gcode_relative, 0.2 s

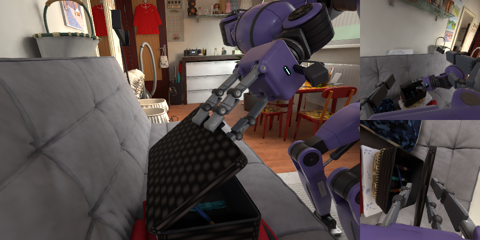R 637 259 338, 73 25 -63, 65 1 76, 46. L 411 411 628, 85 -52 -7, -48 -82 32, 128. Camera 730 552 462, -8 -94 -33, -99 10 -4

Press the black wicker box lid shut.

T1 G91 G1 X-21.5 Y0.2 Z-24.6 A-1.3 B-3.5 C-1.4 S40.7
T2 G91 G1 X0.0 Y0.1 Z0.0
